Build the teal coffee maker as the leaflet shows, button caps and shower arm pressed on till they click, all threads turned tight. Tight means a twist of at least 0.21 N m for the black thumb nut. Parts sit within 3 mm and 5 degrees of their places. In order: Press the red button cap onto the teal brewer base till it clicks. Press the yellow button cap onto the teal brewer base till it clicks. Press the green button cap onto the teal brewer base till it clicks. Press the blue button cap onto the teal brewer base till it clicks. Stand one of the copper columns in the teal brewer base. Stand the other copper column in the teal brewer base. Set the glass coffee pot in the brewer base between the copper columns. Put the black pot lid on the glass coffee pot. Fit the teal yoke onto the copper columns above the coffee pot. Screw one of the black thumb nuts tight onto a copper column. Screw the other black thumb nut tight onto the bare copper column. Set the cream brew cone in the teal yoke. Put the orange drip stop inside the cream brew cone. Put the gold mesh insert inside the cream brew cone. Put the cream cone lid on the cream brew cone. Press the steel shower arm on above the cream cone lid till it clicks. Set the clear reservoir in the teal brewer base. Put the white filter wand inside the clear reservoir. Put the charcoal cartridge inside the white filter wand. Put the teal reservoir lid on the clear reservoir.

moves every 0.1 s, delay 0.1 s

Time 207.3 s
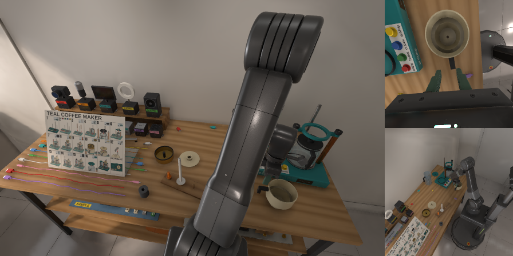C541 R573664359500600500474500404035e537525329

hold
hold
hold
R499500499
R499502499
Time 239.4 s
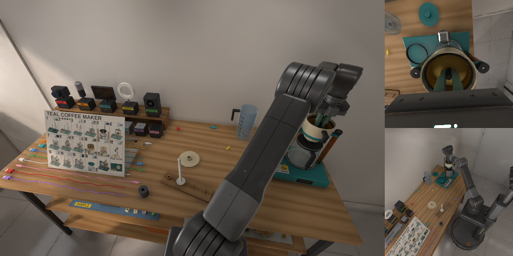C541 R636630404500600500597500477013e565553347

hold
hold
R499499499
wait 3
R499486499
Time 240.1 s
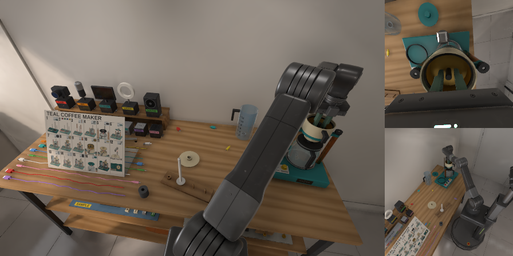C541 R636630404500600500597500476024e565553347

R496473499500499500522
R485469500
R471474501
R456484502
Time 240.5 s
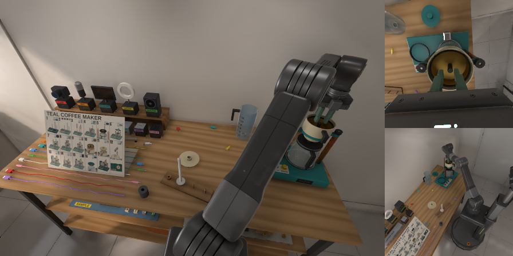C541 R633622404500600500597500477034e562550346

R448496502500499500500
R446506503
R447512503500499500500
R448518503500499500500
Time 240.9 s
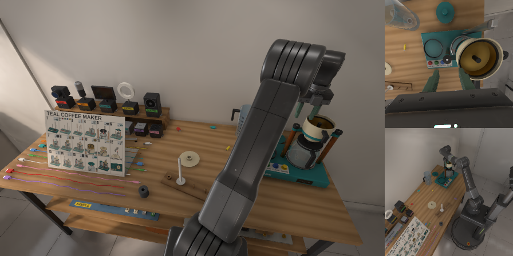C541 R613619406500600500598500478046e549538342

R449521502500499500500
R451524502
R451525502500499501500
R451525502
